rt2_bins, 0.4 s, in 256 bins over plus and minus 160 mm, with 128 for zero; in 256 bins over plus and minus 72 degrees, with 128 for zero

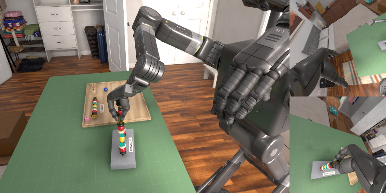R 492 -141 210, 1 0 -100, 64 -76 0, 0, tips 15 38 124, 24 52 124, 7 54 124, -10 42 56, -22 42 51. L 363 219 438, 0 0 -100, -100 0 0, 96, tips 15 12 123, 21 -106 124, 4 -106 125, -13 -107 122, -28 -104 102. Base. Camera 665 437 643, -37 -78 -51, -91 43 0

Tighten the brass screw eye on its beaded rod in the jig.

0 128 128 129 128 129 145 248 125 100 142 132 142 134 130 143 136 128 128 128 128 128 128 128 128 128 128 128 128 0 128 128 128 128 128 128 128 128 128 128 128 128 128 128 128 128 128 128
